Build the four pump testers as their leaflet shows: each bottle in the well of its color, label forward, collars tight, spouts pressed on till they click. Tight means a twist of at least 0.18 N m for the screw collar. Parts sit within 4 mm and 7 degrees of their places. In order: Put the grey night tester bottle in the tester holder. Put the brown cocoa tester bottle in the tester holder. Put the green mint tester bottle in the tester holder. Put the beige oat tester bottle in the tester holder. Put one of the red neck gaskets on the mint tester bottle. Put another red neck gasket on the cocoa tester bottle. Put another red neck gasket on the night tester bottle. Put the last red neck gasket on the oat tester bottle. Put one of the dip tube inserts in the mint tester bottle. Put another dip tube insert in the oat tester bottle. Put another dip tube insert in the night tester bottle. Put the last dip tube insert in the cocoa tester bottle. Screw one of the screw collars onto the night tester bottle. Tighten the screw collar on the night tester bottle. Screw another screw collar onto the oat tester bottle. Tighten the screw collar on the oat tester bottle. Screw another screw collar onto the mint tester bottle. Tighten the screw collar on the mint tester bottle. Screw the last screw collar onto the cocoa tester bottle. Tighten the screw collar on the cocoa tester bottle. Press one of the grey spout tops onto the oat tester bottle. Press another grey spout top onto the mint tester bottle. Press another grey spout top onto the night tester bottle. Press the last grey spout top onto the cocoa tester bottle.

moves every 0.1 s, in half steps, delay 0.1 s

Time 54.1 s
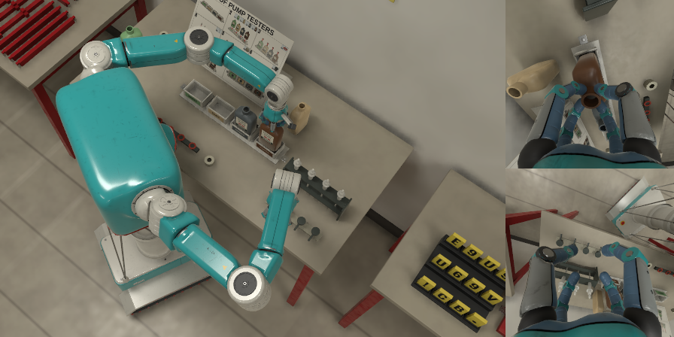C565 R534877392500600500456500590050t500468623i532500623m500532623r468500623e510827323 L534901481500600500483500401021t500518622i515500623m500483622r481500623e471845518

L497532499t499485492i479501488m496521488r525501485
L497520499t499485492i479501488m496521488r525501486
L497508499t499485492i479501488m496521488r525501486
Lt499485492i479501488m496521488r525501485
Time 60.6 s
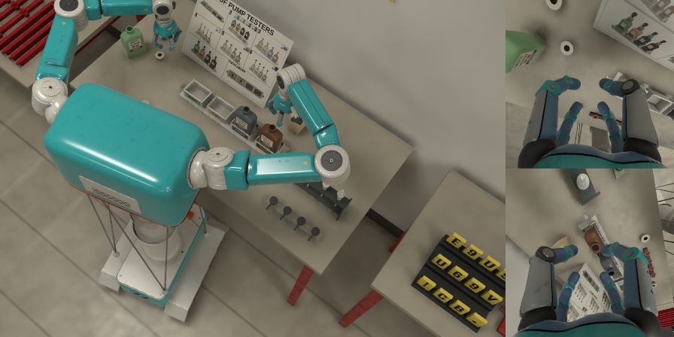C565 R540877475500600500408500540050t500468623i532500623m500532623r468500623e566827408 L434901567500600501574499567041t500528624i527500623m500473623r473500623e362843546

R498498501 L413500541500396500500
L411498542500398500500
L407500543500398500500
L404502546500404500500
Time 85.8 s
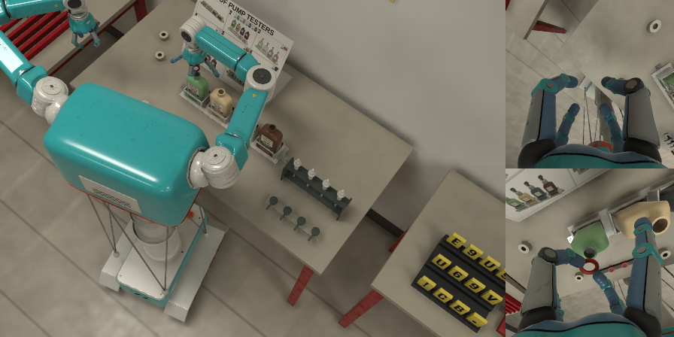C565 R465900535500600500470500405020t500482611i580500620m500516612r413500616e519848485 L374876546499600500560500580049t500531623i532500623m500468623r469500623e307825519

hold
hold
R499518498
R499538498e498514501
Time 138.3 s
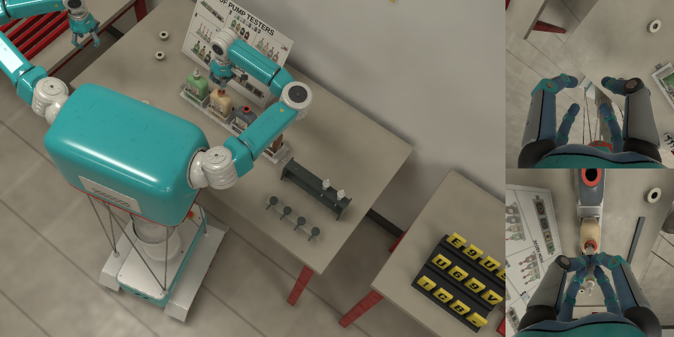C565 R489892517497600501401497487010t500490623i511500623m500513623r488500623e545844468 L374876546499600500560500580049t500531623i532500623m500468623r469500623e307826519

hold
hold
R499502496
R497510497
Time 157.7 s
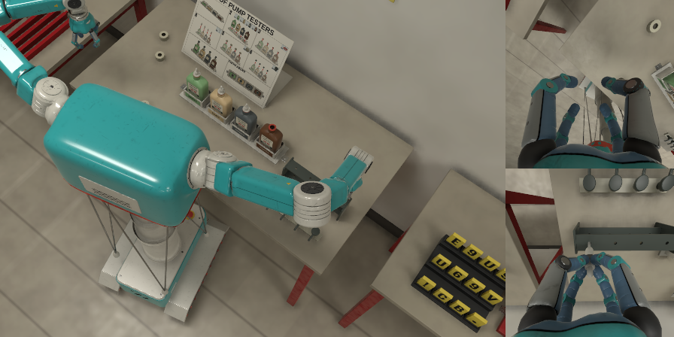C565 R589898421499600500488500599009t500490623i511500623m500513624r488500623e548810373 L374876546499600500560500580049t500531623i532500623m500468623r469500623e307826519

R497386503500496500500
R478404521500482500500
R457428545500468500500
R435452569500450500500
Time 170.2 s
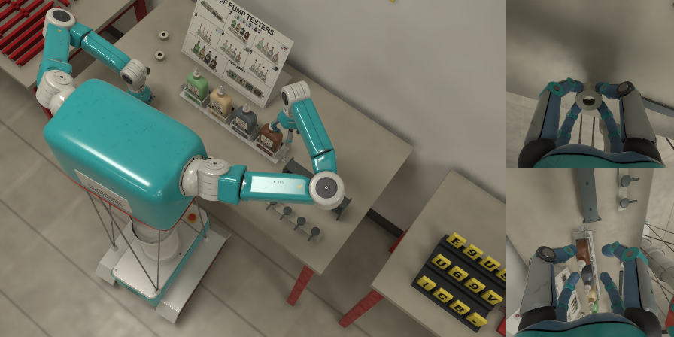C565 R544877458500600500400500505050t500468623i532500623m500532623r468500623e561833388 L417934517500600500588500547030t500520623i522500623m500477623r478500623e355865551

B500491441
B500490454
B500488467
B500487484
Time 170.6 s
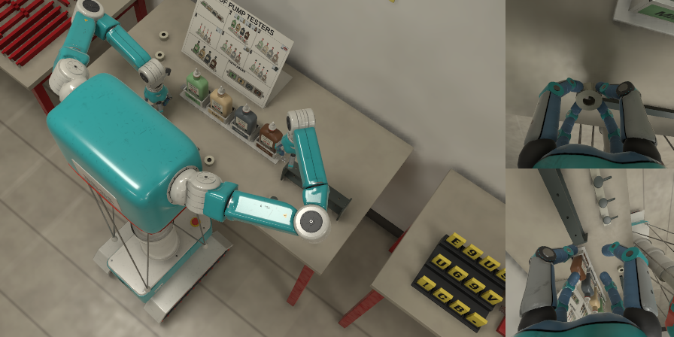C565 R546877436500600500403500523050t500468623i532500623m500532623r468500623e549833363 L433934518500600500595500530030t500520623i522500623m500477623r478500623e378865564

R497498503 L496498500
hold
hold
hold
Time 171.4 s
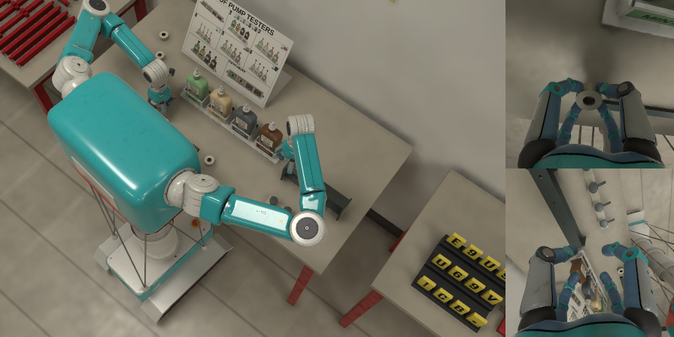C565 R545877435500600500403500525050t500468623i532500623m500532623r468500623e549833363 L434932518500600500595500532030t500520623i522500623m500477623r478500623e380863564

L541412490500458500500
L557402486502446499500
L571404483503436501500
L583412480501428502500i488500495m500512495r511500495e590462484
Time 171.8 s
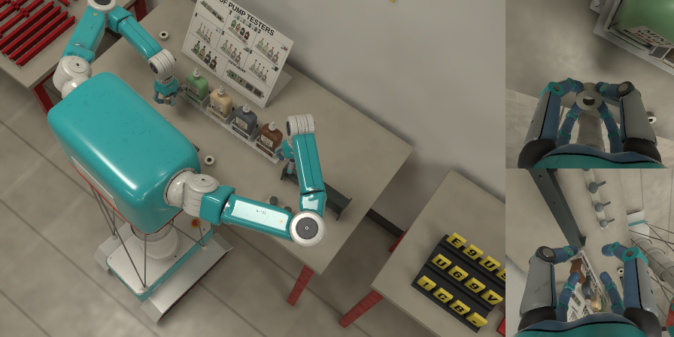C565 R545877435500600500403500525050t500468623i532500623m500532623r468500623e549833363 L444913515501600501578499562030t500520623i522500623m500477623r478500623e393856564

L593420479500424500500t500491496i486500494m500513494r513500494e591458479
L600426476502422499500t500490495i485500493m500515493r515500493
L601436473502422499500i484500493
L609446472501420497500
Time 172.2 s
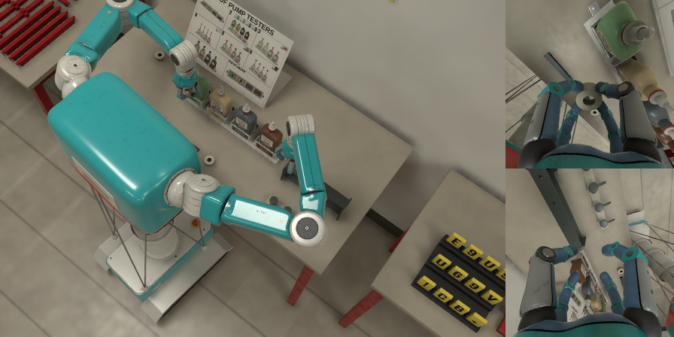C565 R545877435500600500403500525050t500468623i532500623m500532623r468500623e549833363 L462899511500600500540500592030t500520623i522500623m500477622r478500622e408850560

L612460473499422498500
L616470472499426498500
L618474471502430499500
L614478472502440499500
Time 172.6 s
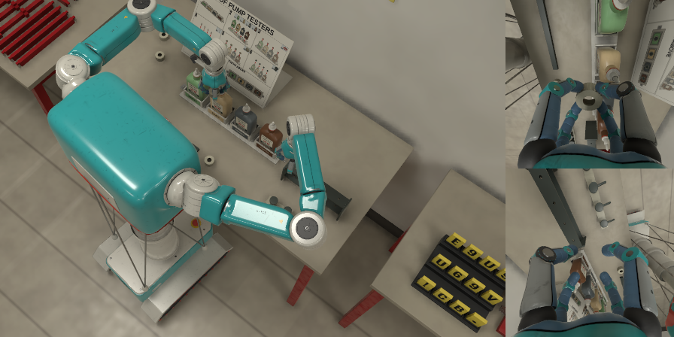C565 R546877435500600500403500525050t500468623i532500623m500532623r468500623e549833363 L489889504499600500477500597030t500520622i522500623m500477622r478500622e432843543

L604482474501448497500
L581490481501464497500
L556496489501478497500
L528498495501490497500
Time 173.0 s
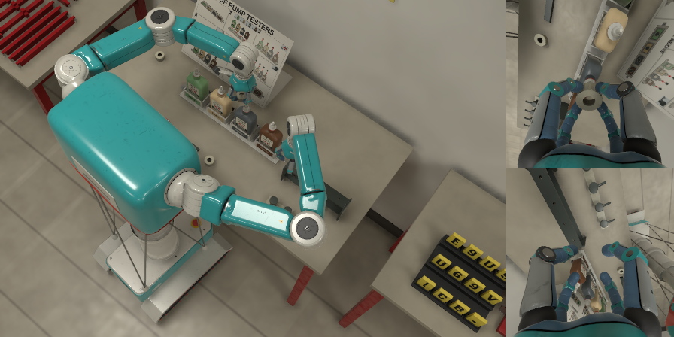C565 R546877435500600500403500525050t500468623i532500623m500532623r468500623e549833363 L507886499499600500448500586030t500520622i522500623m500477622r478500622e442840531

L510498498
hold
hold
hold
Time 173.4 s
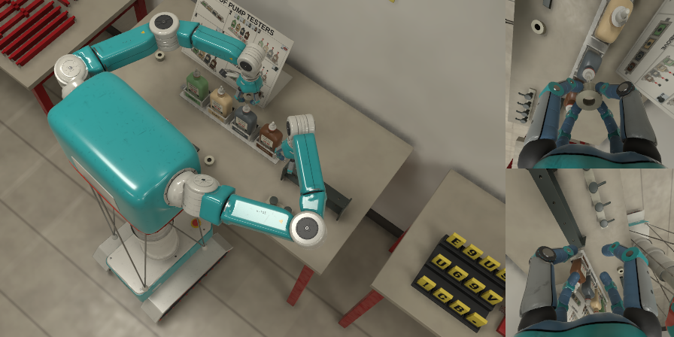C565 R545877435500600500403500525050t500468623i532500623m500532623r468500623e549833363 L512886499500600500444500583030t500520622i522500623m500477622r478500622e445840527

L497510499t500487494i481500490m501519491r519500491
L495524498i480500490
L495532498r520500491
L496534500
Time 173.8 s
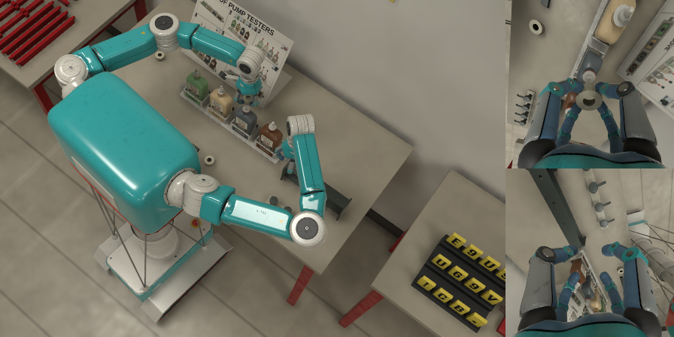C565 R546877435500600500403500525050t500468623i532500623m500532623r468500623e549833363 L511890499500600500444500583029t500520622i521500622m500477622r479500622e445841527

L497536499m501520491
L497538499
L499534498
L499528498500502500500
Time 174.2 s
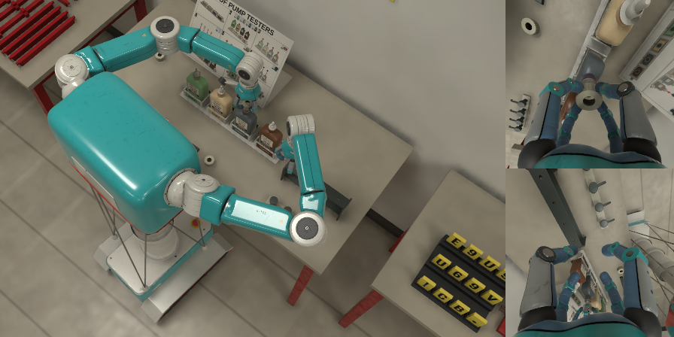C565 R546877435500600500403500525050t500468623i532500623m500532623r468500623e549833363 L511899499500600500444500583029t500520622i521500622m500477622r479500623e444847528

L499518498500522500500
L500510500500544500500
L498508501500564500500
L498508501500578500500
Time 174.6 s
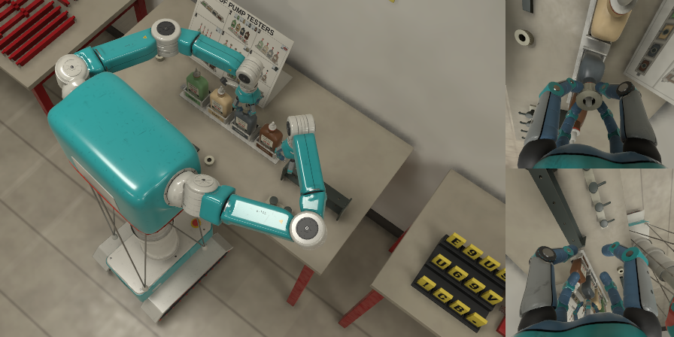C565 R546877435500600500403500525050t500468623i532500623m500532623r468500623e549833363 L511902499500600500464500593029t500520622i521500622m500477622r479500623e444848528

L500514500501588502500
L501516502501598502500
L500514500500608500500
L501512502500616500500
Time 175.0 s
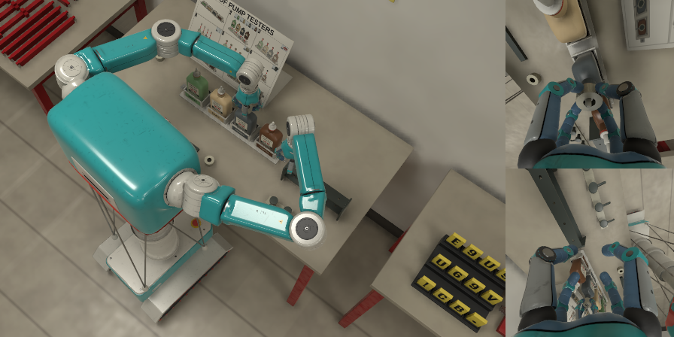C565 R545877434500600500403500525050t500468623i532500623m500532623r468500623e549833363 L511904499500600501540499592029t500520622i521500622m500477622r478500623e445848527

L500510500500620500500
L500510500500618500500t500487494i481500492r521500489
L502510499498620501500
L502506499499620503500
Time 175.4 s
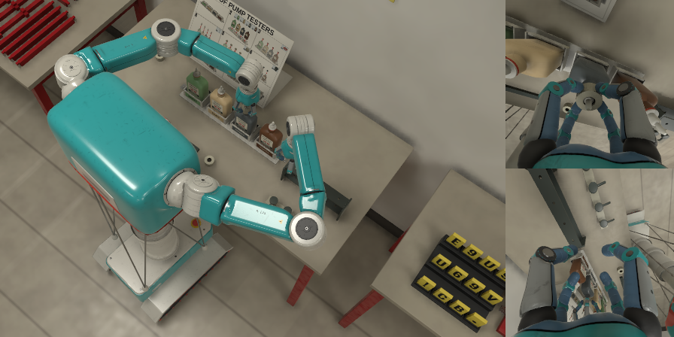C565 R545877435500600500403500525050t500468623i532500623m500532623r468500623e549833363 L511905499500600501592499538029t500520622i521500622m500477622r479500623e444848527

L499496498500620500500
L499498496500618500500
L499498498500620500500t500491496i486500494m501513494r513500494
L499498498500620500500
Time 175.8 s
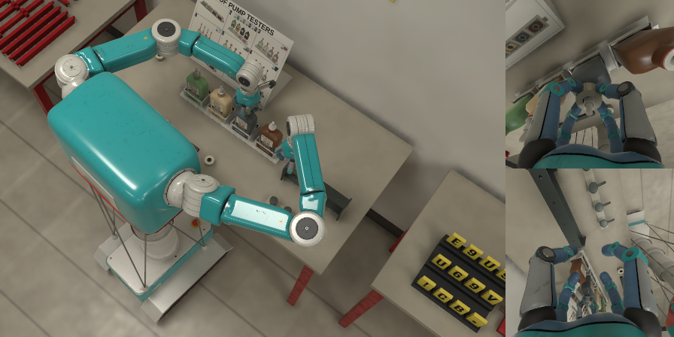C565 R545877435500600500403500525050t500468623i532500623m500532623r468500623e549833363 L511905498500600501588500452029t500520622i522500623m500477622r479500622e445848527

L499498498500620500500t500490495i484500493m501516493r516500493
L499498498500618500500t500488495i482500492m501518493r518500492
L499498498500618500500t500487494i480500491m501520491r520500490
L497500499501620502500m501520491
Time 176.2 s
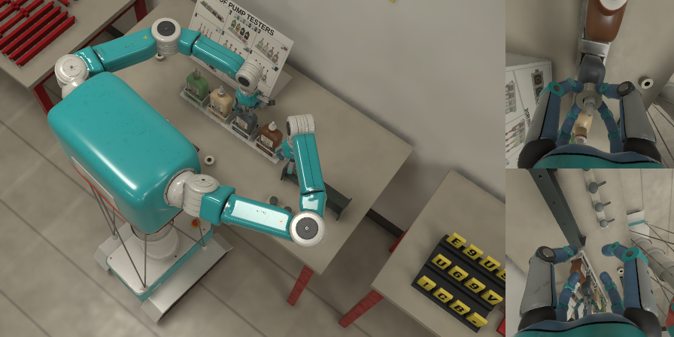C565 R545877435500600500403500525050t500468623i532500623m500532623r468500623e549833363 L511905498501600500519500402029t500520622i522500623m500477622r479500622e444847527

L497500499501620502500m501520491
L497500499498620501500e497508503
L497500499498620501500
L497500499500618500500
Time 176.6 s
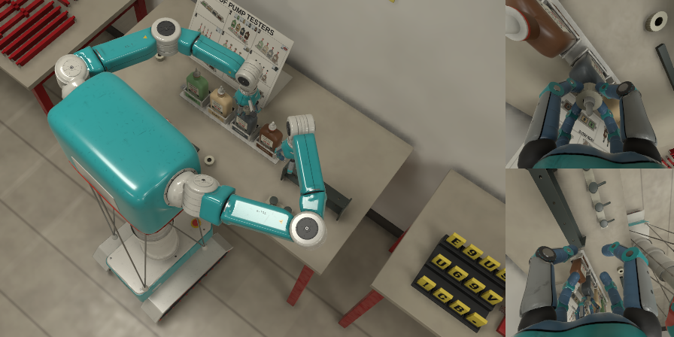C565 R545877435500600500403500525050t500468623i532500623m500532623r468500623e549833363 L511905498501600500428500431029t500520622i521500623m500477622r479500622e444847528

L499498498501618502500
L500498500501618502500
L498500501500600500500
L498500501500576500500
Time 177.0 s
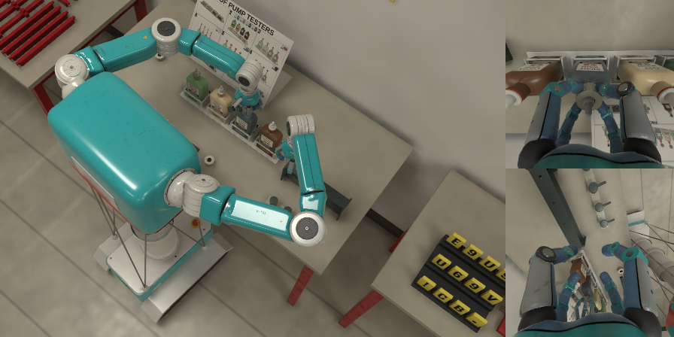C565 R546877435500600500403500525050t500468623i532500623m500532623r468500623e549833363 L511905498500600500400500506029t500520622i521500623m500477622r479500622e444847528

L498500501500544500500
L499498498
hold
hold
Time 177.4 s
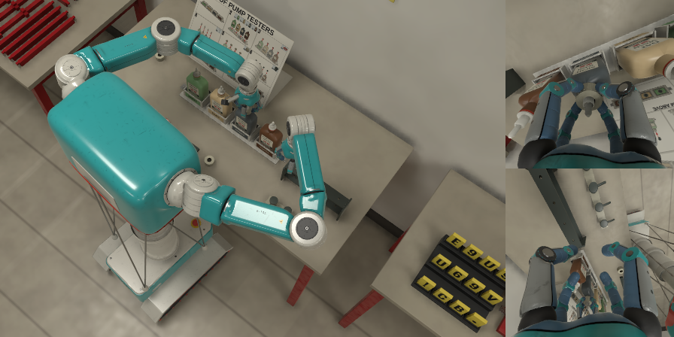C565 R546877435500600500403500525050t500468623i532500623m500532623r468500623e549833363 L511906499500600500403500525029t500520622i521500623m500477622r479500622e444847528

L501498497500498500500t500493497i489500496m500510496r510500496
L502496499500492500500t500501500i499500500m500501500r501500500
L502496499500482500500t500502500i501500500m500499500r499500500
L500498500500468500500t500503500i503500500m500497500r498500500
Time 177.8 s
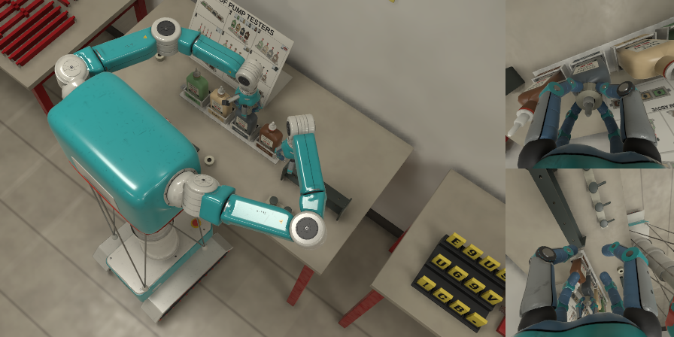C565 R546877435500600500403500525050t500468623i532500623m500532623r468500623e549833363 L511905499500600500402500518032t500522623i523500623m500476623r477500623e444847527

L499498498500444500500t500503500i504500500m500496500r497500500
L499498498500420500500t500506500i505500500m500495500r495500500
L499498498502402499500m500497500
L498496501502394499500i503500500
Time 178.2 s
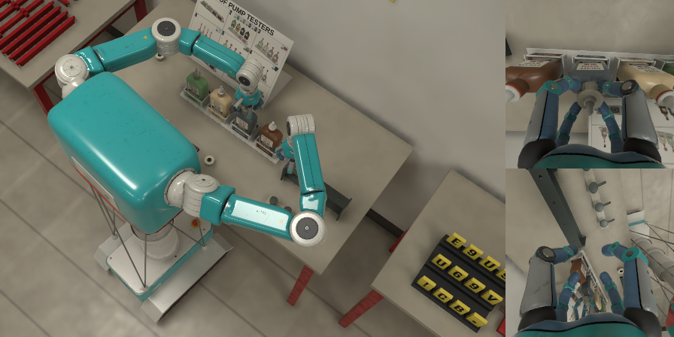C565 R546877435500600500403500525050t500468623i532500623m500532623r468500623e549833363 L511905498500600500407500464042t500527623i527500623m500472623r473500623e445847527

L498496501499390498500r498500500e496508506
L500498500499388498500m500499501
L499498498500388500500
L499496498502386499500
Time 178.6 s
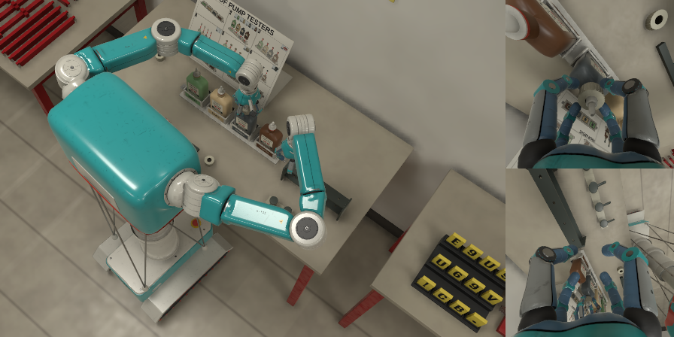C565 R545877435500600500403500525050t500468623i532500623m500532623r468500623e549834363 L511905499500600500453500412044t500529623i529500623m500471623r471500623e444848528

L497498499502388499500
L497498499501388497500
L497496499499386498500
L499496498500388500500
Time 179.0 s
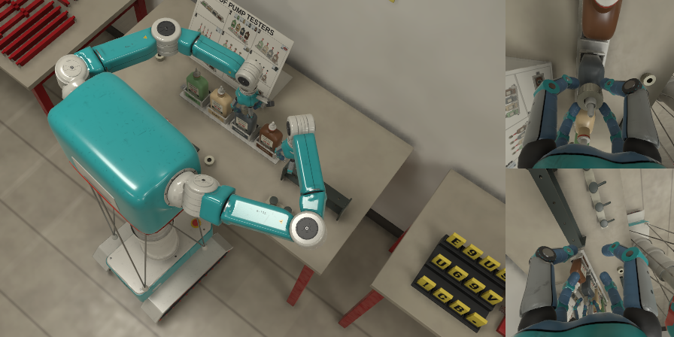C565 R546877435500600500403500525050t500468623i532500623m500532623r468500623e549833363 L511905499501600500544500410045t500529623i529500623m500470623r471500623e444847528

L499498498500388500500
L499498498502386499500e497506499
L498498501501388497500
L499498498499388498500
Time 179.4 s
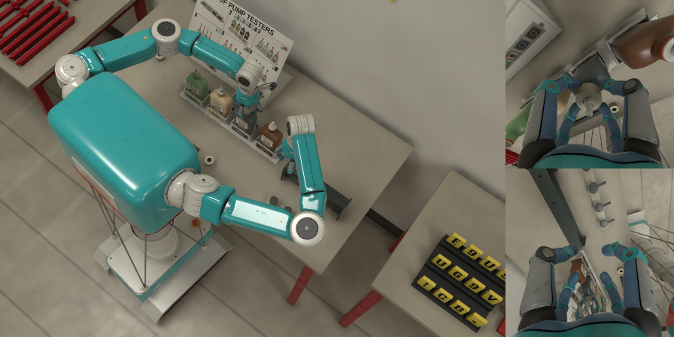C565 R546877435500600500403500525050t500468623i532500623m500532623r468500623e549833363 L511905499501600501596500472045t500529623i529500623m500470623r471500623e444848528

L499498498499386498500
L499496498500388500500
L500496500500388500500
L499496498500388500500
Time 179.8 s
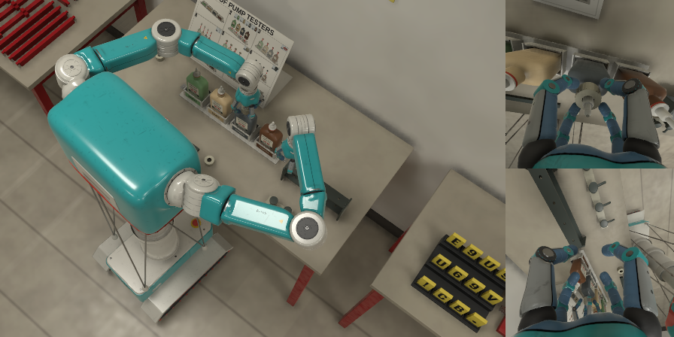C565 R546877435500600500403500525050t500468623i532500623m500532623r468500623e549833363 L511905499500600501585500552045t500529623i529500623m500470623r471500623e444848527

L497498499502388499500
L497498499502388499500e498508501
L499498498499388498500
L499498498499388498500
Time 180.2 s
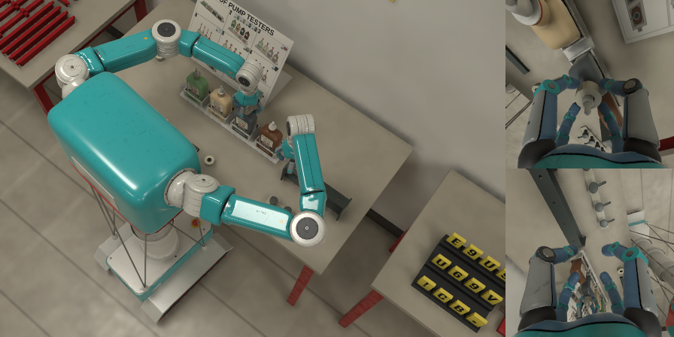C565 R545877435500600500403500525050t500468623i532500623m500532623r468500623e549833363 L511905498500600500519500598045t500529623i529500623m500470623r471500623e444850527

L500496500500386500500
L497496499500390500500
L499498498500406500500
L500498500500428500500
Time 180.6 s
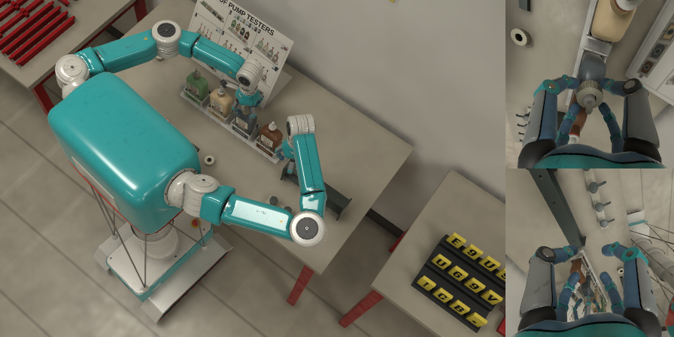C565 R546877435500600500403500525050t500468623i532500623m500532623r468500623e549833363 L511905498500600500450500587045t500529623i529500623m500470623r471500623e444850527

L499498498500458500500
hold
hold
hold
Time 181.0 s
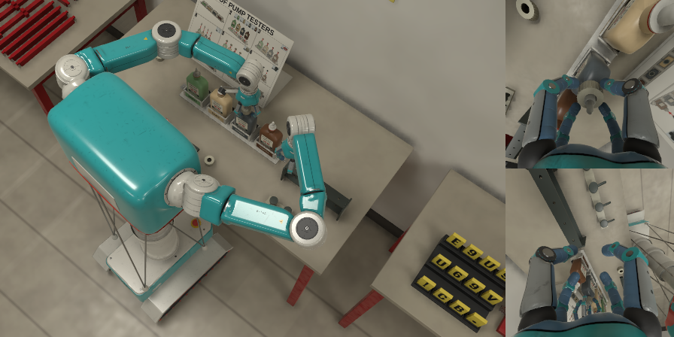C565 R546877435500600500403500525050t500468623i532500623m500532623r468500623e549833363 L511905498500600500430500571045t500529623i529500623m500470623r471500623e444850527

Lt500496501i495500500m500506500r504500501
hold
Lt500496500i495500500m500506500r505500500
Lt500494500i495500500m500506500r506500500
